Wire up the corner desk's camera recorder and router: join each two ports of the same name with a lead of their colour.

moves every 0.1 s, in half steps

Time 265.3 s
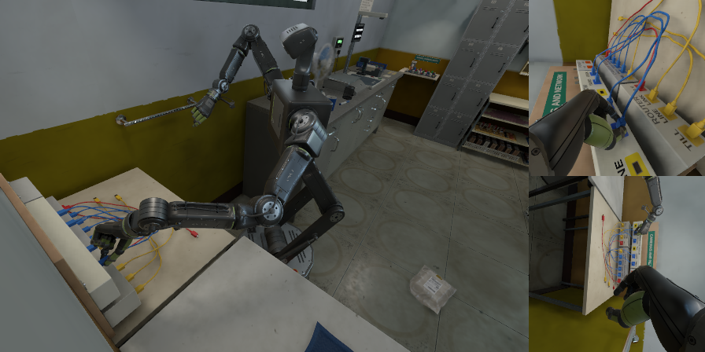C537 R426631522432573494509500400013t515527625i515567625m506544574r490540566l478539559e487541591 L405653344457574448570491429001t518464623i516441624m507455563r490456556l478458551e510626373

L495498481489518489500
L491498476488518487500
L494498477492510492500t498470485
L498498478495502497500t499470485
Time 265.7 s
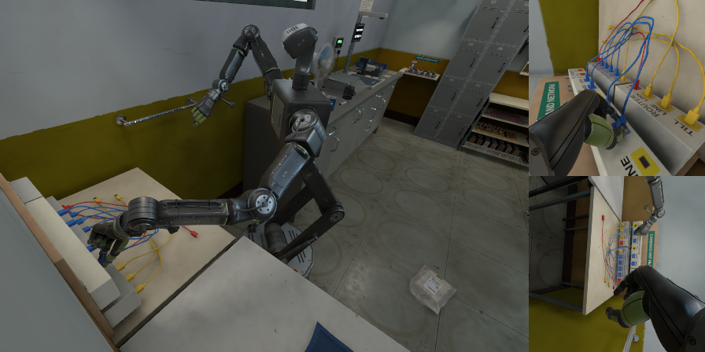C537 R426631522432573494509500400013t515527625i515567625m506544574r490540566l478539559e487541591 L404653343457574449561481423000t521463622i516440625m507455563r490456556l478458551e505621373

L496500478
L495502481499496502500
L496502485505488509500
L499502488511478516500
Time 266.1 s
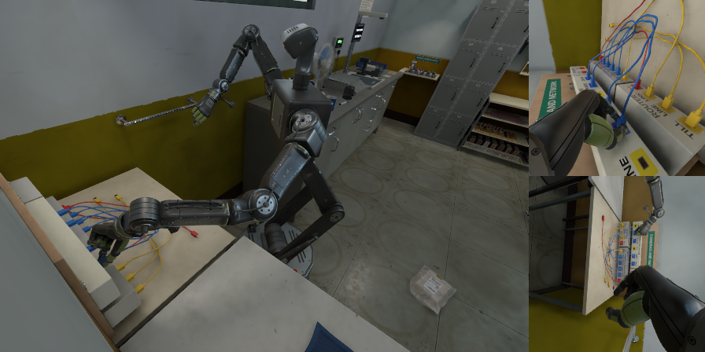C537 R426631522432573494509500400013t515527625i515567625m506544574r490540566l478539559e487541591 L404653343458575449565486426000t521463623i516440625m507455563r490456556l478458551e506622373

L502502491514472519500
L503500495512472520500
L500498494508482512500
L500498492t503470485
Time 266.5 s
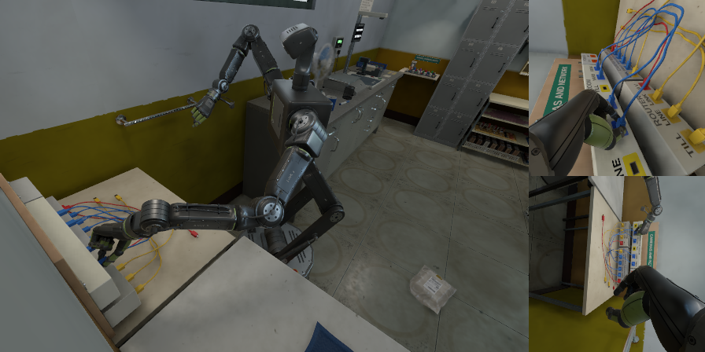C537 R425631522432573494509500400013t515527625i515567625m506544574r490540566l478539559e487541591 L404653343458575448576498436001t517464623i516440625m507455563r490456556l478458551e511627373

hold
hold
L501498496t502484494i503517494
L499498498t500499500i500500501
Lt500502500i500498500
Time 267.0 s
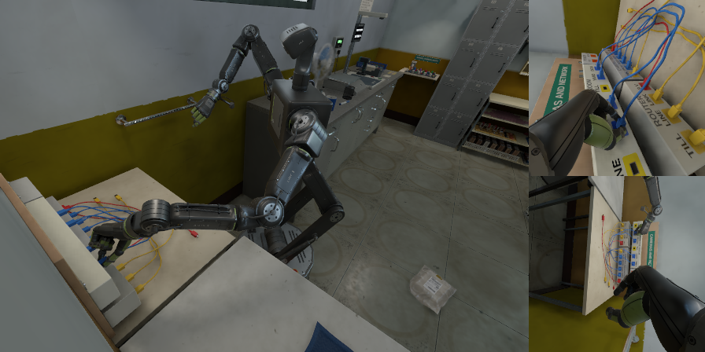C537 R425631522432573494509500400013t515527625i515567625m506544574r490540566l478539559e487541591 L404653343458574448577499436003t517465623i516440625m507455563r490456556l478458551e511628373

L502498499t500503500i500496500
L512490513t500503499
L525478530
L541470549500494500500t500501500i499500500
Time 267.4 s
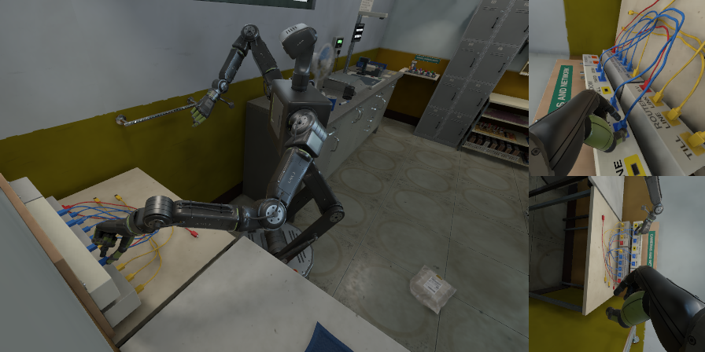C537 R425631521432573494509500400013t515527625i515567625m506544574r490540566l478539559e487541591 L406651346458574448577499436008t517469623i516436625m507455563r490456556l478458551e515629372

L549472563500486500500t499503501i499499500m500501504r500502504l501502502
L543492563500476500500m500502507r500501503l500501503
L532512553500468500500t499503501i500498500m500501504r500502506l501502506
L526522547500464500500t499502501m500500502r500501504l500500504
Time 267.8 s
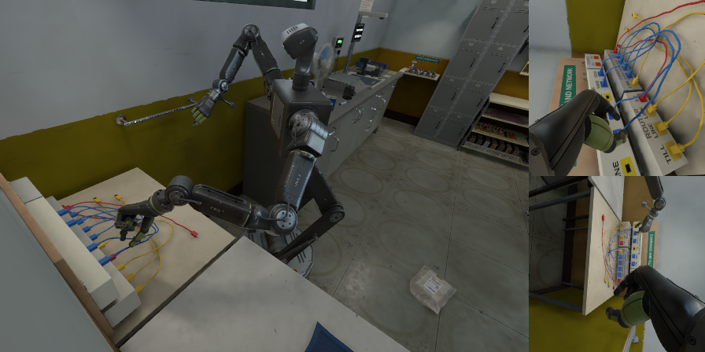C537 R426631522432573494509500400013t515527625i515567625m506544574r490540566l478539559e487541591 L416649359467574441586499450011t516471624i515434625m507457568r490458560l478460554e522634372

L525522545500462500500t499501501m499500502r500500504l501500502
L527520544500460500500r500500502l500500502
L529520544500462500500t499500500m500500502r500500502
L529520544499462502500m500500502r500500502e485542550
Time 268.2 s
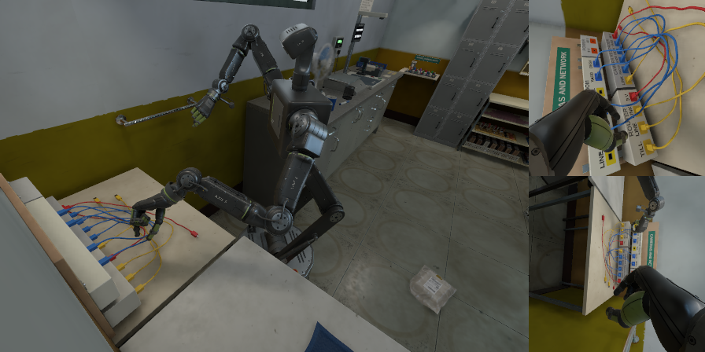C537 R425631522432573494509500400013t515527625i515567625m506544574r490540566l478539559e487541591 L422655368485574434597499476012t515473625i515434625m506457570r490459564l478460558e521642380

L526520542498462501500m500500502r500500502l501500501
L525522545500462500500m500500502r500501501
L526522542500462500500m500500502r500501501
L526522542500462500500l500501501
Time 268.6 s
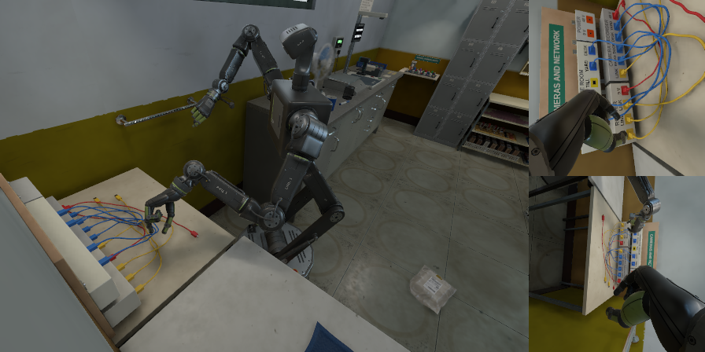C537 R425631522432573494509500400013t515527625i515567625m506544574r490540566l478539559e488541591 L428660378504574433600499505012t515473624i515433625m506458572r490459566l479460559e518650391

L526522542500462500500m500499502
L526522542498462501500
L526522541498462501500
L526522541500462500500
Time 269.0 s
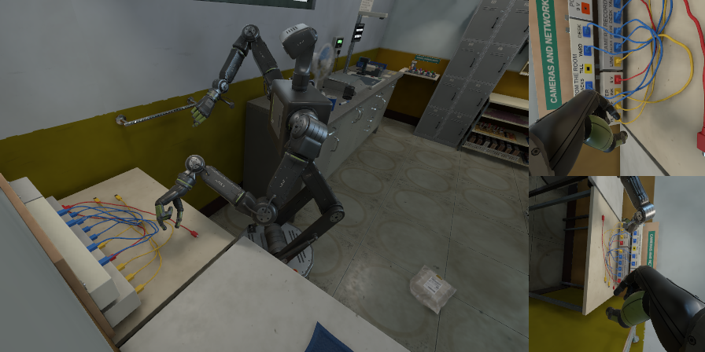C537 R425631522432573494509500400013t515527625i515567625m506544574r490540566l478539559e488541591 L435665387523573436594500534013t515473624i515433625m506457574r490460566l478461560e513654402

L528522540501462498500
L528522540499464498500
L526522541500464500500
L525524537500462500500
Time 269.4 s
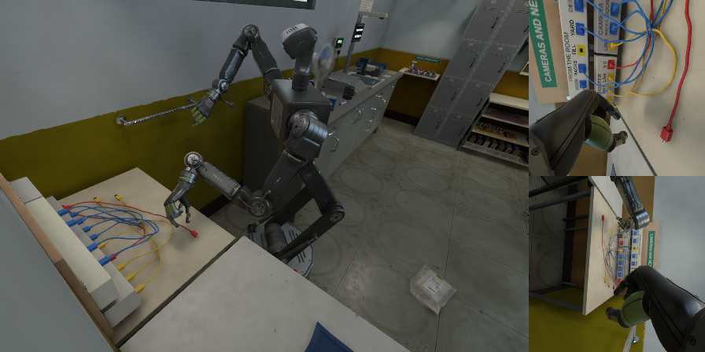C537 R425631522432573494509500400013t515527625i515567625m506544574r490540566l478539559e488541591 L441670397540573445581499559013t515473624i515433625m506457574r490460566l478461560e509656413

L523528531500462500500e486504554
L517536522500464500500e488504555
L510544512500466500500e489500549
L505540503500474500500e488496532
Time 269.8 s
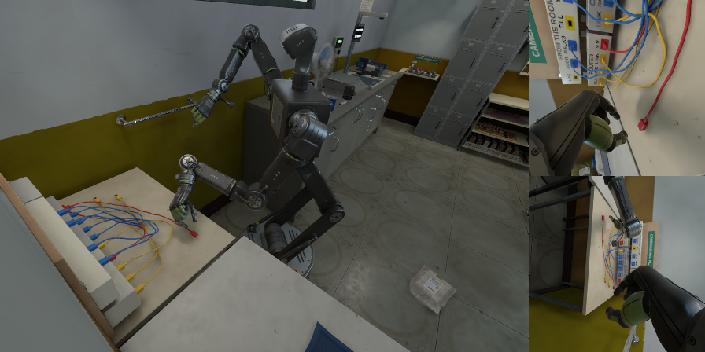C537 R425631522432573494509500400013t515527625i515567625m506544574r490540566l478539559e487541591 L445678403554573458562500579013t515473624i515433625m506457574r490460566l478461560e506657424

L502528499500482500500
L501514498
hold
hold
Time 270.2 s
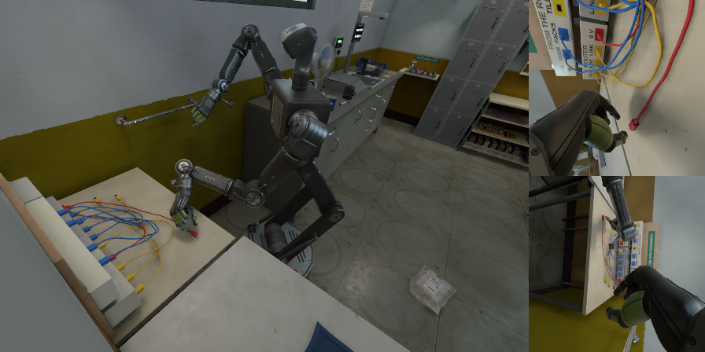C537 R425631522432573494509500400013t515527625i515567625m506544574r490540566l478539559e487541591 L445682403557573462555500583013t515473624i515433625m506457574r490460566l478461560e505656427

hold
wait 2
L501498496
hold
hold
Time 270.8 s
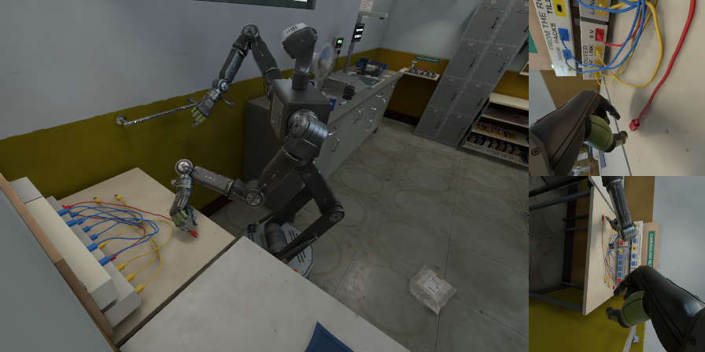C537 R425631522432573494509500400013t515527625i515567625m506544574r490540566l478539559e487541591 L445682403557573462555500583013t515473624i515433625m506457574r490460566l478461560e505656426

hold
L509514495501504502500
L514528492501506502500
L511530495500504500500
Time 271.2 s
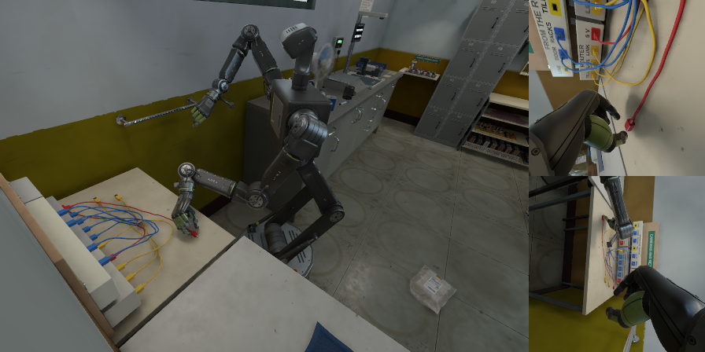C537 R425631522432573494509500400013t515527625i515567625m506544574r490540566l478539559e487541591 L447686402556573461558500582013t515473624i515433625m506457574r490460566l478461560e508658426

L505526496
L504522499
L502518499
hold
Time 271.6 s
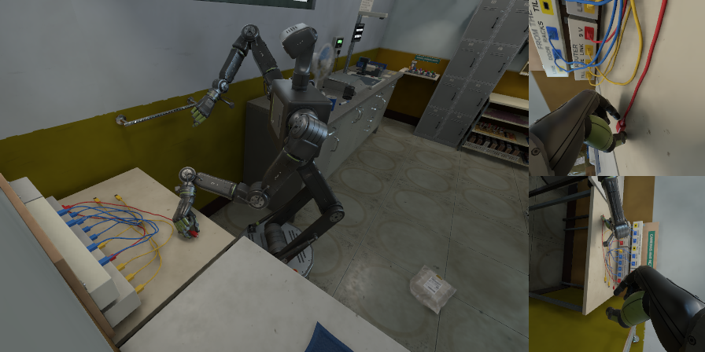C537 R425631522432573494509500400013t515527625i515567625m506544574r490540566l478539559e487541591 L447691402556573461558500582013t514473624i515434625m507457574r490460566l478461560e509658427

L501502498
hold
Lt502500500
Lt501495500i500504500
L504498499
L506496498i500504500
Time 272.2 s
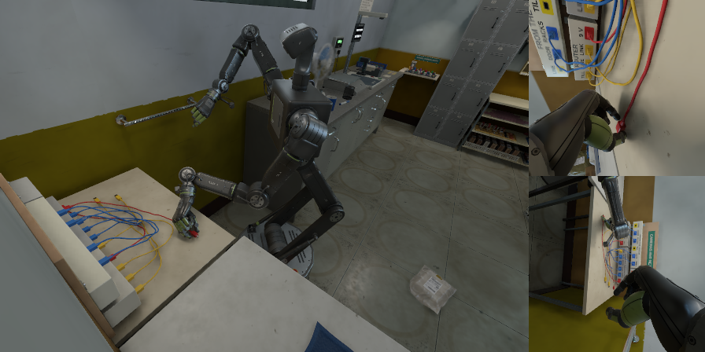C537 R425631522432573494509500400013t515527625i515567625m506544574r490540566l478539559e487541591 L447691402556573461558500582009t514470624i515436625m507457574r490460566l478461560e509658427

Lt501495500i501505500
Lt501496500
Lt500496500i500505500
L502494499t501494498i501507498
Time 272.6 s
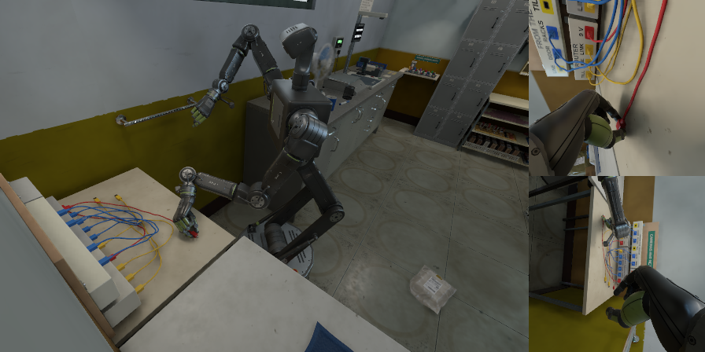C537 R425631522432573494509500400013t515527625i515567625m506544574r490540566l478539559e487541591 L447690402556573461558500582004t515467625i516439626m506457574r490460566l478461560e509659426

L500480500500502500500t502482493i503519492m500500497r500500497l501499498
L498464501500504500500t502480492i503520492
L495452505500514500500t501485495i502513495m500500497r500500497l501499497
L491446511500526500500m500500497r500500497
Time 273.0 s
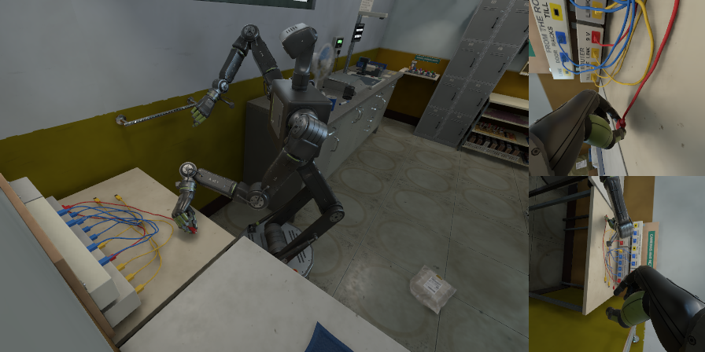C537 R425631522432573494509500400013t515527625i515567625m506544574r490540566l478539559e487541591 L446684402554573458562500578002t515466624i516441625m507456571r490460563l479460557e509658425

L487446514500532500500m500500497r500500497l500500498
L483446513500532500500t502485495m500500497r500500497l500500498
L476446509500532500500
L468448503500534500500m500500497r500499497l500499498
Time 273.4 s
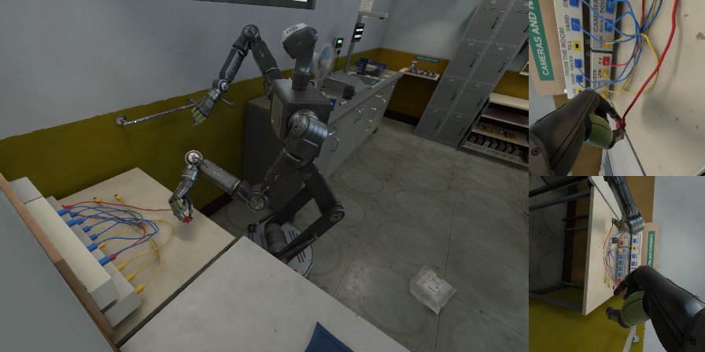C537 R425631522432573494509500400013t515527625i515567625m506544574r490540566l478539559e487541591 L441672405542573446579500561002t515466624i516441625m507456568r490460560l479460555e509658422

L458454497500534500500
L450458493500532500500m500500497r500499498l500499498
L446460492500532500500
L445460490501534502500m500499497r499499498l500499498
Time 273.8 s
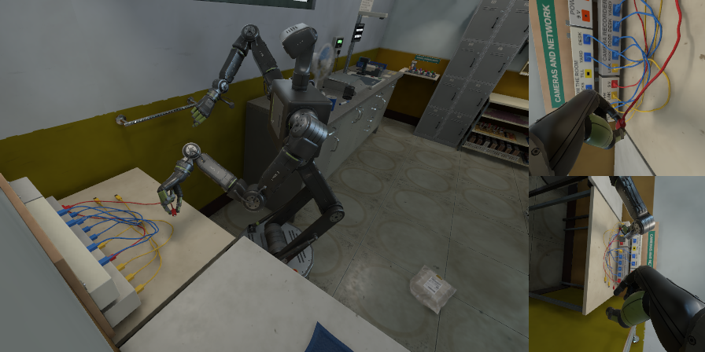C537 R425631522432573494509500400013t515527625i515567625m506544574r490540566l478539559e487541591 L429662404527573437592500539003t515466624i516441625m507456565r490459557l478459552e504654418

L447462490501532502500t502484494i503516494
L452466491500528500500t502480492i503519492r499499499
L463474494500522500500t502482493i503517493r500499499
L478482494501516502500t502486495i503514495
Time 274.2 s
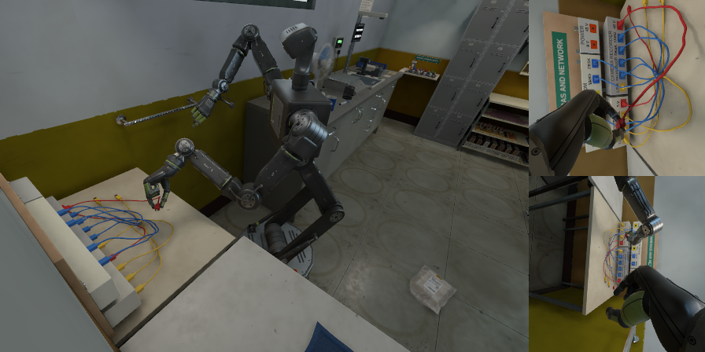C537 R425631522432573494509500400013t515527625i515567625m506544574r490540566l478539559e487541591 L418656402513573433598499519003t515465624i516441625m507455563r490458556l478458551e499650415

L490490494
Li502514495r500499500e497496490
L502498499
hold
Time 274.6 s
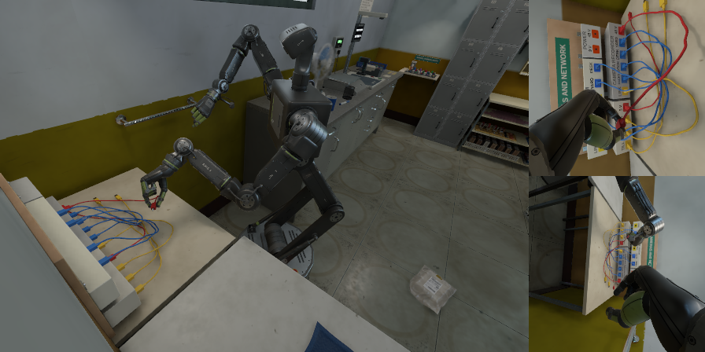C537 R425631522432573494509500400013t515527625i515567625m506544574r490540566l478539559e488541591 L416655401511573432599500516003t515465624i516441625m507455563r490457556l478458551e499649413

hold
hold
L504498499
L509498495 B501501498
L515498494 B503501495
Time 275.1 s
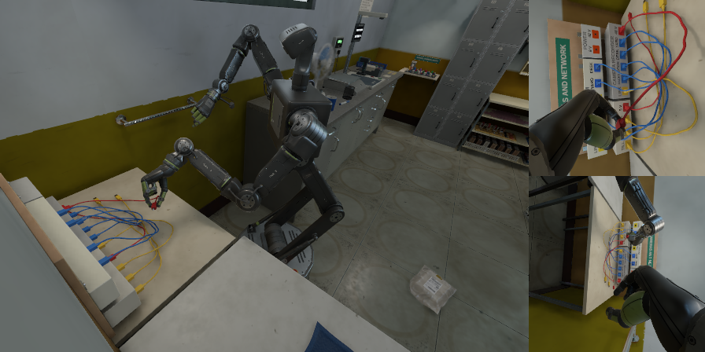C537 R425631522432573494508500400013t515527625i515567625m506544574r490540566l478539559e488541591 L417654402510573432599500515003t515466624i516441625m507455563r490457556l478458551e499650413

L518498491500498500500 B505502493
L523500487500496500500 B506502491
L529500486500494500500 B508503489
L536498486500494500500 B509504487
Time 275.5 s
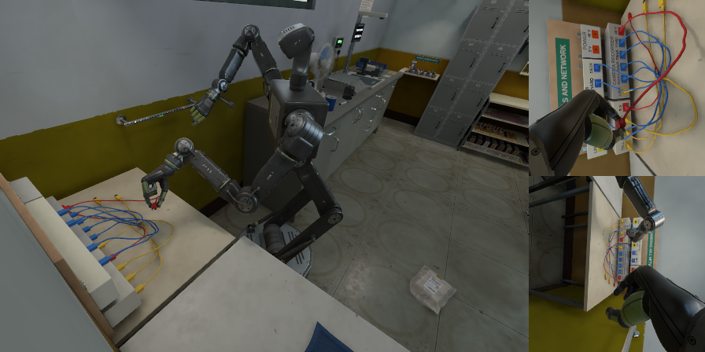C537 R423631524432573496505500400013t515527625i515567625m506544574r490540566l478539559e488541591 L417655402510573432599500515003t515466624i516441625m507455563r490457556l478458551e498652411

L537496483502494499500 B510504485
L542498480502492499500 B511504483
L547498481500492500500 B512505482
L548500480500492500500 B513505481
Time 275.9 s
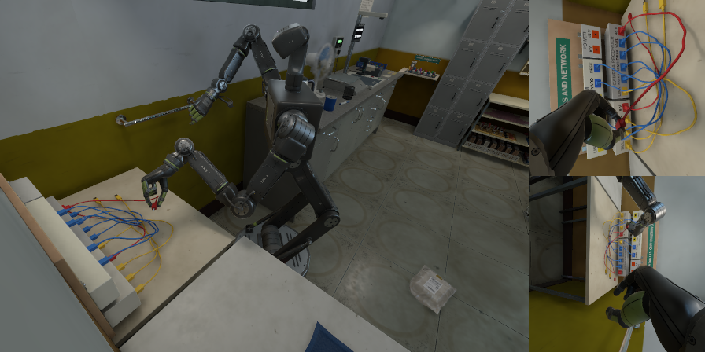C537 R421631528432573500500500400013t515527625i515567625m506544574r490540566l478539559e489541591 L417654401510573433599500515003t515466624i516441625m507455563r490457556l478458551e495654408

L550500478500492500500 B514505480
L552498477499490498500 B515506478
L554498479499490498500 B515506478
L556498476500490500500t502484495i503516494 B515506478
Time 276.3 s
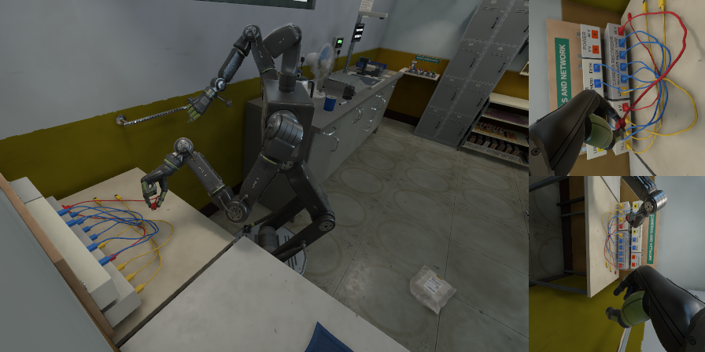C537 R418631532432573504494500400013t515527625i515567625m506544574r490540566l478539559e490541591 L416655401510573433599500515003t515466624i516441625m507455563r490457556l478458551e490657404

L556498476500490500500t502486496i502514495 B515506478
L554498479500492500500 B515506477
L554500479500492500500t502486495 B514505478
L552500479500490500500 B514505479
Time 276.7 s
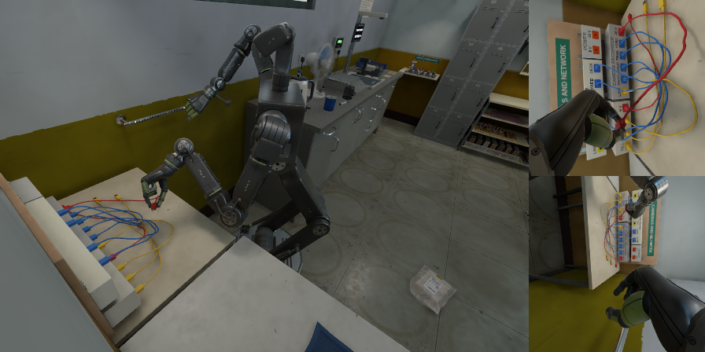C537 R415631537432573509487500401013t515527625i515567625m506544574r490540566l478539559e491541591 L417655401510574433599500515003t515466624i516441625m507455563r490457556l478458551e486659401

L550498480499490498500 B514505480
L548498480499492498500e528502480 B513505480
L545498481500494500500e528502482 B512505482
L541498482500494500500e529508494 B511505483
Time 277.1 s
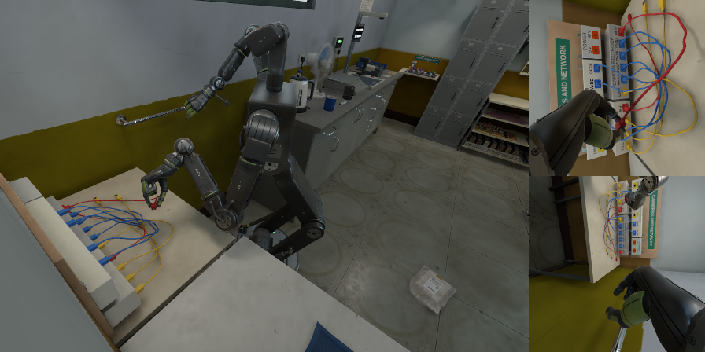C537 R413631542433573513481500402013t515527625i515567625m506544574r490540566l478539559e492541591 L416654401510573433599500515003t515466624i516441625m507455563r490457556l478458551e482660397

L537500483500494500500e528512505 B510504485
L532498487500494500500e526510509 B509503487
L528498490500494500500e521508509 B508503489
L523498492e519506507 B506502491
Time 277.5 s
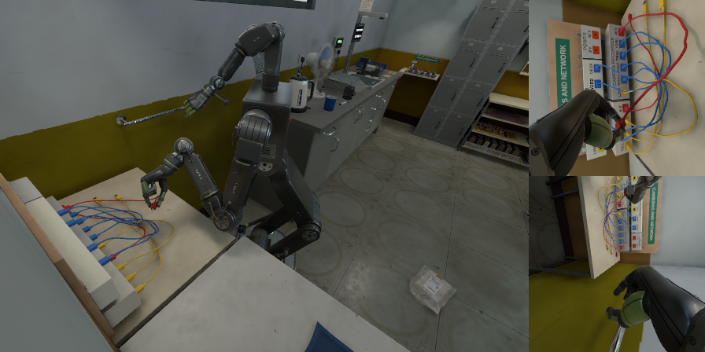C537 R412631545434573516477500403013t515527625i515567625m506544574r490540566l478539559e492541591 L416655401510574433599500515003t515466624i516441625m507455563r490457556l478458551e481662399

L517500493500498500500e514506504 B504502494
L513498494498498501500e507502504 B503501496
hold
hold
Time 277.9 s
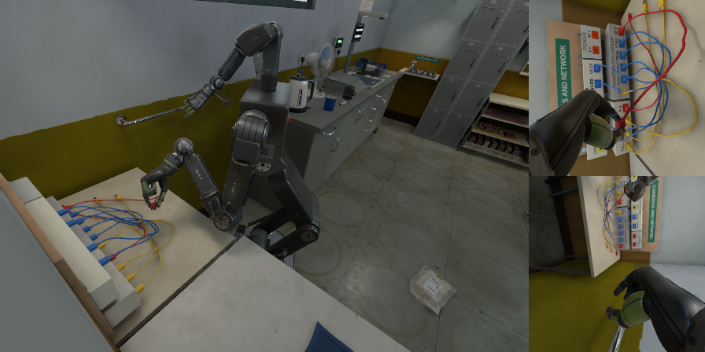C537 R411631546434573516476500403013t515527625i515567625m506544574r490540566l478539559e493541591 L416655401510573432599500515003t515466624i516441625m507455563r490457556l478458551e481663400

L485494500500506500500e499504511
L468492498500516500500e496506524
L450488499500524500500e492506529
L435484499500530500500e480500516
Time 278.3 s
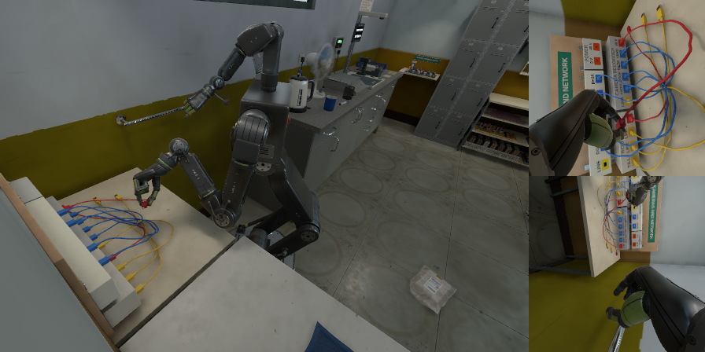C537 R411631546434573516476500403013t515527625i515567625m506544574r490540566l478539559e492541591 L407653401501573432600500502003t515466624i516441625m507455563r490457556l478458551e480664404

L427482498500534500500t502484495i503516494e469490494
L424482496501536502500t503481493i504519492e465486479
L422482497501538502500t503477491i504522490
L419484502500538500500t504474489i504525488
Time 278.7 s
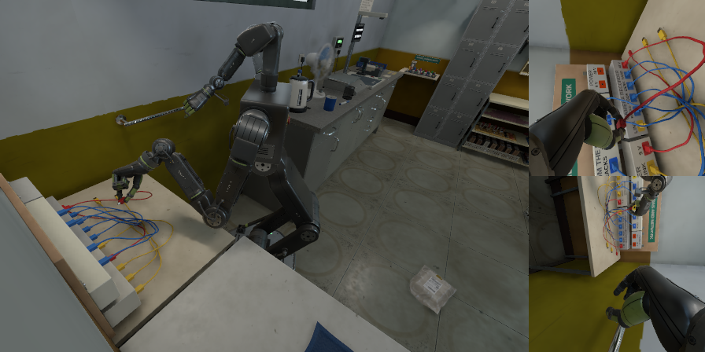C537 R411631546434573516476500403013t515527625i515567625m506544574r490540566l478539559e493541591 L389650401483573434597500475002t514465624i521441625m507455563r490457556l478458551e472661401

L413484508500536500500t505471487i502528485
L407486516501532502500t507469485i502531483
L406490526501528502500t508468485i506530484
L408492534501522502500
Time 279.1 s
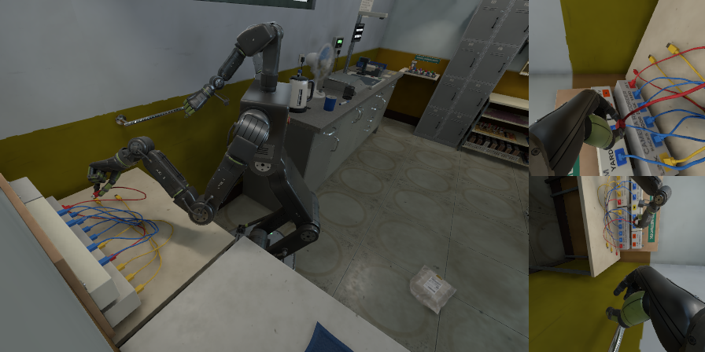C537 R411631546434573516476500403013t515527625i515567625m506544574r490540566l478539559e493541591 L368648406469573439589499454002t513465624i516441625m507455563r490457556l478458551e460655399

L409494540501518502500
L409496544500516500500
L409498544500516500500
L412500541501514502500
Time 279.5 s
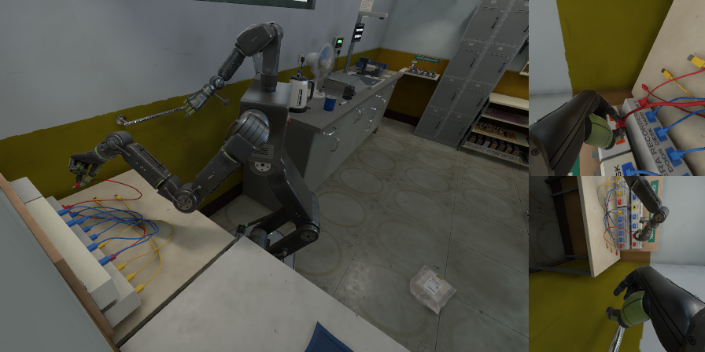C537 R411631546434573516476500403013t515527625i515567625m506544574r490540566l478539559e493541591 L347647416462573443583499444002t514465624i516442625m507455563r490457556l478458551e446648405

L419512521501510502500
L427522500501508502500
L449526481501506502500
L472524475
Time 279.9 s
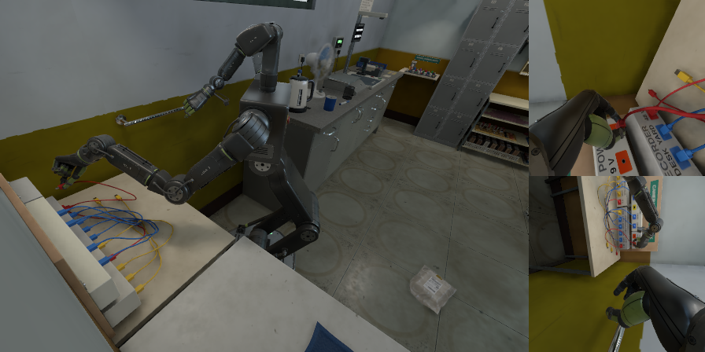C537 R411631546434573516476500403013t515527625i515567625m506544574r490540566l478539559e493541591 L333652415459573445580500440002t514465624i516442625m507455563r490457556l478458551e439641408

L491514482
Lt506475489i504523489
L502498499t506483494i503515494m500499499r500500499l500500499
Lt505486495i501513495
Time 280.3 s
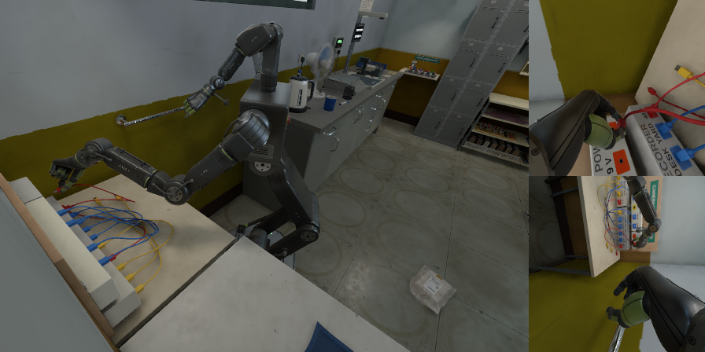C537 R411631546434573516476500403013t515527625i515567625m506544574r490540566l478539559e493541591 L332654414459573445580500439003t516465624i518441625m507455562r490457555l478458551e439641407

hold
Lt502486495
hold
hold
hold
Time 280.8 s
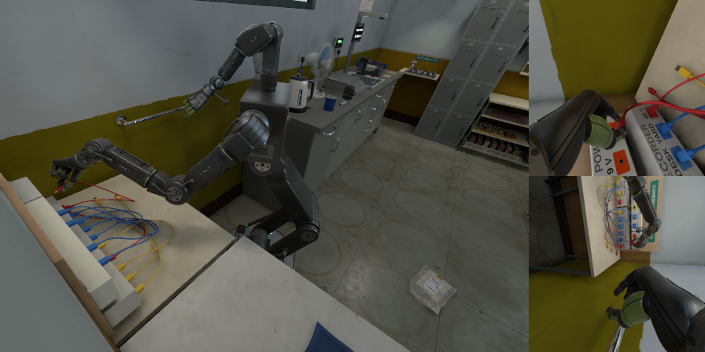C537 R411631546434573516476500403013t515527625i515567625m506544574r490540566l478539559e493541591 L332654414459573445580500439003t517466624i516441625m507454562r490457555l478458550e439641407

L486496496498502501500
L469494492496504501500t500486495m500501501r500500501l501500501
L463494487494504502500
L467494486494504502500
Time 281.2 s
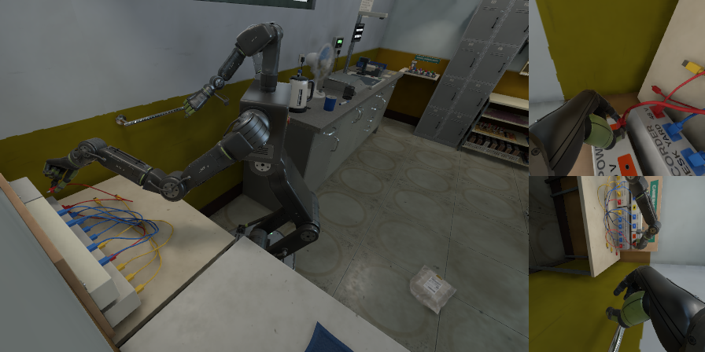C537 R411631546434573516476500403013t515527625i515567625m506544574r490540566l478539559e493541591 L326653412457571444578499438003t517466624i516441625m507455562r490457556l478458551e435637408

L479494485
L490496486500502500500t500486496
L495498489
L495496491
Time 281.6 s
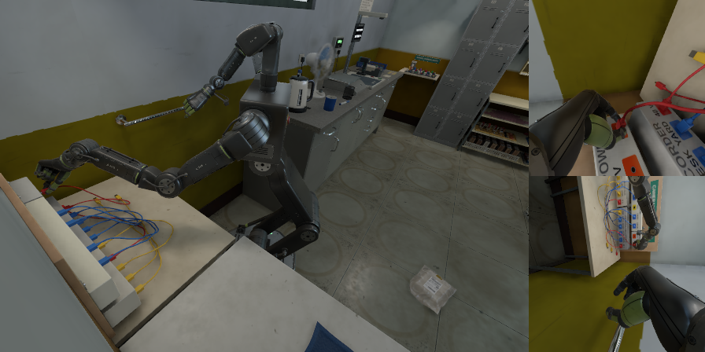C537 R411631546434573516476500403013t515527625i515567625m506544574r490540566l478539559e493541591 L322653410456571444577498437003t516466624i516441625m507455562r490457556l478458551e433633408

L495496491t501484494i503516494
L495498489t500481493i503519493
L497498488t500477491i504522491
Lt500475489i505525488
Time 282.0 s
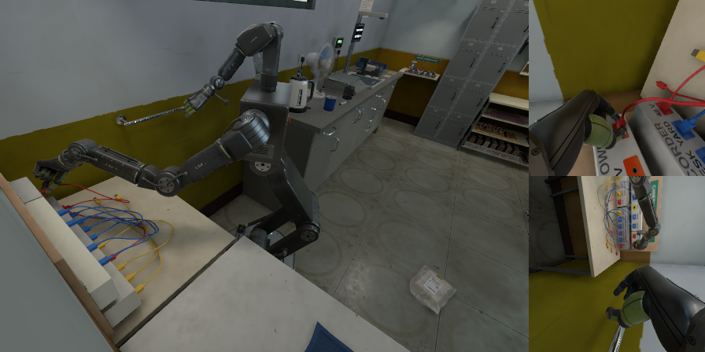C537 R412631546434573516476500403013t515527625i515567625m506544574r490540566l478539559e493541591 L322653409456571444577498436002t518465624i516441625m507455562r490457556l478458551e432632408

L500498492t500472487i505528486
Lt501469485i506531483
Li506531484
L504500493497504503500t500469485
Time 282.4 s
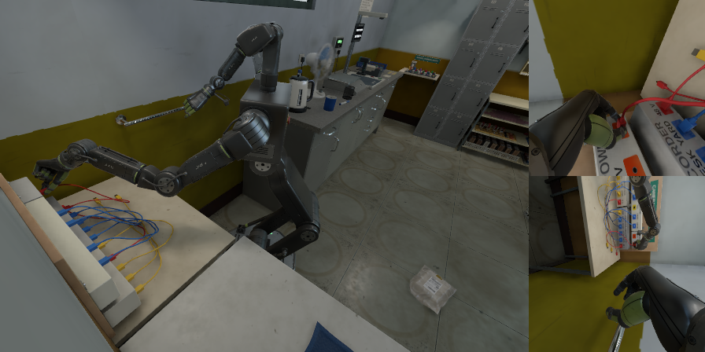C537 R412631546434573516476500403013t515527625i515567625m506544574r490540566l478539559e493541591 L322653409456571444577498436002t518465624i516441625m507455563r490457556l478458551e432632408

L506502492495506505500
L503502489495504504500
L498498484
L497498480
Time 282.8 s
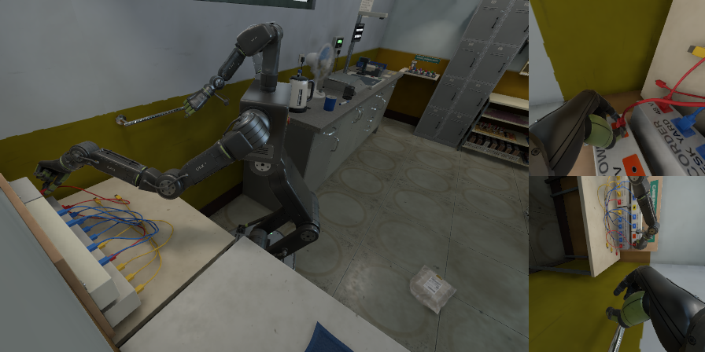C537 R412631546434573516476500403013t515527625i515567625m506544574r490540566l478539559e493541591 L322653409453568444575498434002t517464624i516441625m507455562r490457556l478458551e433634406

L497498480
L497500480
hold
hold
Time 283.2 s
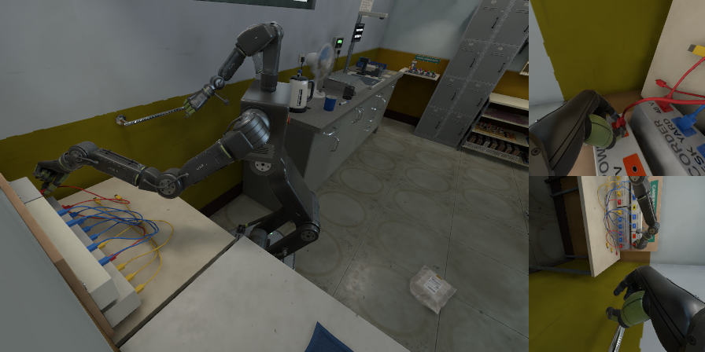C537 R412631546434573516476500403013t515527625i515567625m506544574r490540566l478539559e493541591 L322653408453568444575498434001t517464624i516441625m507455562r490457556l478458551e433633406

Lt500470486
hold
Lt500470485i507532482
L497500482
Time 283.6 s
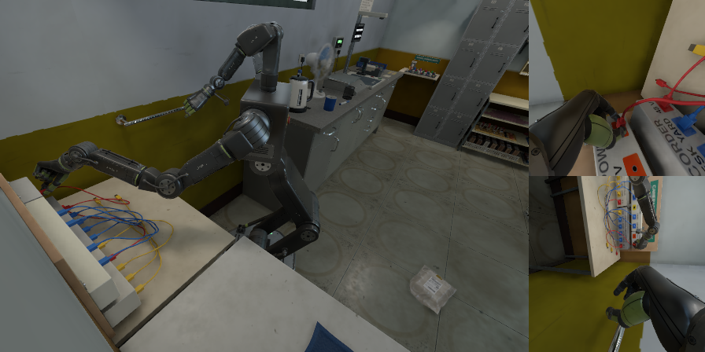C537 R412631546434573516476500403013t515527625i515567625m506544574r490540566l478539559e493541591 L322653408453568444575498434002t517464624i516441625m507455563r490457556l478458551e433633406

L495500481496500499500
L496500478493504496500
L496500478492506494500t500468485
L498500478494506493500
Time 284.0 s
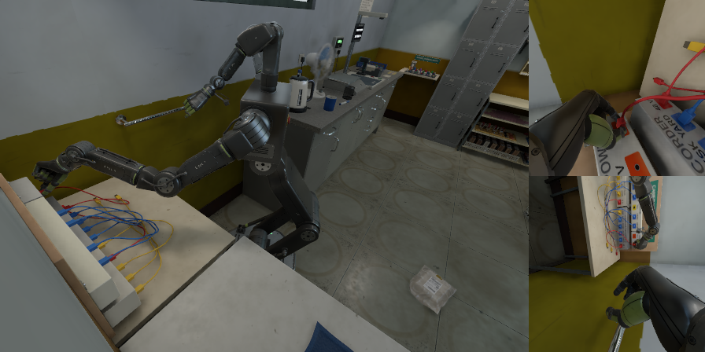C537 R412631546434573516476500403013t515527625i515567625m506544574r490540566l478539559e493541591 L321653408453568444572493431002t517465623i516441624m507455563r490457556l478458551e432632405

L497500476494506493500
L496500472492508492500
L496500470492508492500
L494502472t502469484i507532483
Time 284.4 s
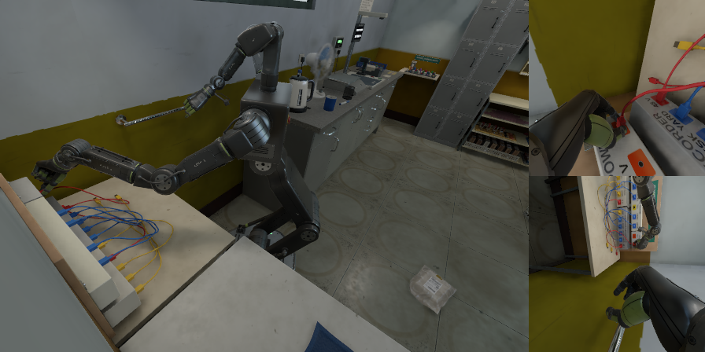C537 R412631546434573516476500403013t515527625i515567625m506544574r490540566l478539559e492541591 L321653407453568444567486427001t519463623i516440625m507455563r490457556l478458551e431629405

L493504475
L497504480502492506500
L500504484505486511500
L503502487508482514500
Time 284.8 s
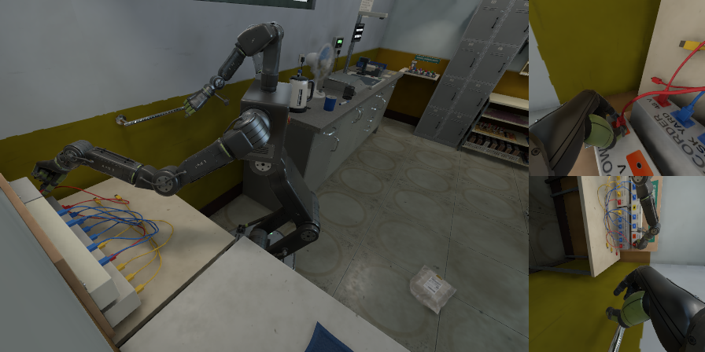C537 R411631546434573516476500403013t515527625i515567625m506544574r490540566l478539559e492540590 L321653407453568444571492430001t519463623i516440625m507455563r490457556l478458551e431630405

L503502489508482512500
L503500487506488507500
L503500487
L503500487499498502500
